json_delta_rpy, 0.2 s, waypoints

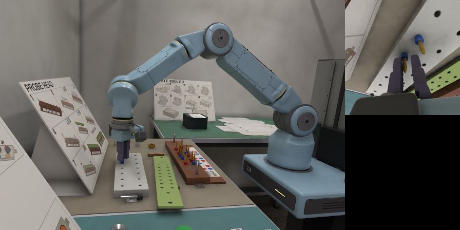R 667 19 48, 0 -1 -100, -72 -70 1, 13. Base. Camera 680 713 306, -22 -96 -17, -97 22 7

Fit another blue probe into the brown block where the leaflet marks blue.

{"arm": {"position": {"x": 0.4, "y": -0.8, "z": -0.1}, "grip": 0.00}, "base": {"forward": 0.0, "left": 0.1, "turn_left": 0.0}}
